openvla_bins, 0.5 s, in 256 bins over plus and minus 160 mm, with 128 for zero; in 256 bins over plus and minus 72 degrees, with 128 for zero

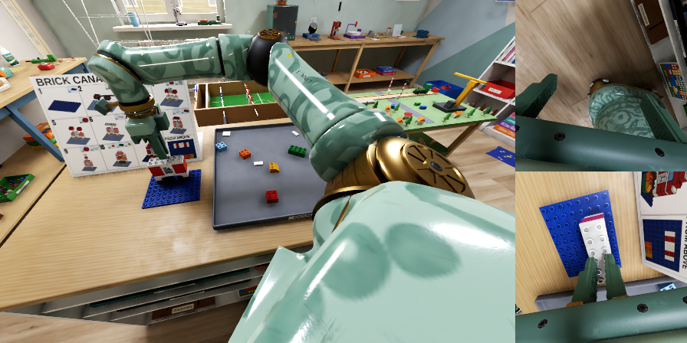R -267 -53 483, 0 69 72, -20 -71 68, 12. L -351 494 306, 0 69 72, 53 -61 59, 110. Base. Head -58 46. Camera 1229, 0 -69 -72

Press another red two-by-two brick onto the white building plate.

212 103 154 128 151 151 115 128 128 128 128 128 128 255 128 128 128 128 128
